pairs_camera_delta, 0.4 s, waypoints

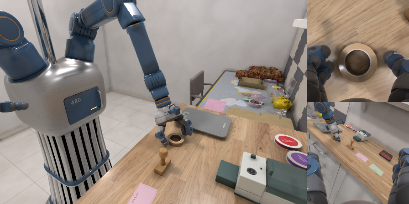R -370 21 401, 99 3 11, 10 14 -99, 115, tips 0 -72 116, 15 70 117, -15 70 117. L 83 124 621, 35 94 -3, -85 31 -43, 77, tips 0 50 116, 15 -50 117, -15 -50 117. Camera 412, 0 -90 -43

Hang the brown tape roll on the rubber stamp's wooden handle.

R: position x=+0 y=+0 z=+0 | L: position x=+1 y=+4 z=+2 rotation rx=-0.1 ry=+0.0 rz=-0.1 grip=-5 thumb thumb_x=+0 thumb_y=-3 thumb_z=+0 index index_x=+0 index_y=+4 index_z=+0 middle middle_x=+0 middle_y=+4 middle_z=+0
